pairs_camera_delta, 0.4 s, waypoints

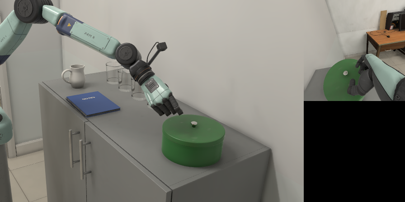R 88 30 1108, 62 66 41, 19 39 -90, 24, tips 16 20 106, 17 74 108, 6 44 74, -10 40 66, -22 39 60. Camera 590, 5 -92 -38

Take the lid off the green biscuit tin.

position x=+43 y=+39 z=+13 rotation rx=-1.6 ry=-2.8 rz=+7.0 grip=-11 thumb thumb_x=+0 thumb_y=+5 thumb_z=-2 index index_x=+1 index_y=-7 index_z=-2 middle middle_x=+0 middle_y=+0 middle_z=-1 ring ring_x=+0 ring_y=+0 ring_z=-1 little little_x=+1 little_y=-1 little_z=+0
